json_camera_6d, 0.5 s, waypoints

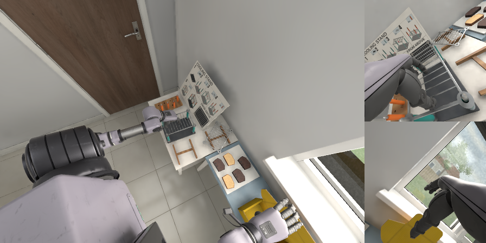R 339 330 500, 65 18 74, 66 -62 -43, 96, tips 15 -12 123, 26 105 124, 5 106 125, -16 106 122, -40 102 103. L -65 15 894, 1 43 90, -89 41 -18, 46, tips 14 -5 124, 24 -87 126, 5 -45 63, -12 -43 56, -28 -40 51. Base. Head 55 65. Camera 1722, 0 -43 -90
{"right": {"position": [0.339, 0.330, 0.500], "rotation": [-0.381, -0.766, 0.517, 0.659, -0.617, -0.429], "gripper": 0.096, "thumb": [0.015, -0.012, 0.123], "index": [0.026, 0.105, 0.124], "middle": [0.005, 0.106, 0.125], "ring": [-0.016, 0.106, 0.122], "little": [-0.040, 0.102, 0.103]}, "left": {"position": [-0.065, 0.015, 0.894], "rotation": [0.453, 0.802, -0.390, -0.891, 0.415, -0.183], "gripper": 0.046, "thumb": [0.014, -0.005, 0.124], "index": [0.024, -0.087, 0.126], "middle": [0.005, -0.045, 0.063], "ring": [-0.012, -0.043, 0.056], "little": [-0.028, -0.040, 0.051]}, "base": [0.000, 0.000, 0.000], "head": [0.966, 1.127]}

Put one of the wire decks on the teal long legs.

{"right": {"position": [0.339, 0.330, 0.500], "rotation": [-0.381, -0.766, 0.517, 0.659, -0.617, -0.429], "gripper": 0.096, "thumb": [0.015, -0.012, 0.123], "index": [0.026, 0.105, 0.124], "middle": [0.005, 0.106, 0.125], "ring": [-0.016, 0.106, 0.122], "little": [-0.040, 0.102, 0.103]}, "left": {"position": [-0.065, 0.011, 0.889], "rotation": [0.433, 0.812, -0.391, -0.901, 0.393, -0.182], "gripper": 0.056, "thumb": [0.015, 0.003, 0.124], "index": [0.025, -0.095, 0.125], "middle": [0.005, -0.044, 0.068], "ring": [-0.012, -0.041, 0.061], "little": [-0.028, -0.039, 0.055]}, "base": [0.000, 0.000, 0.000], "head": [0.963, 1.127]}
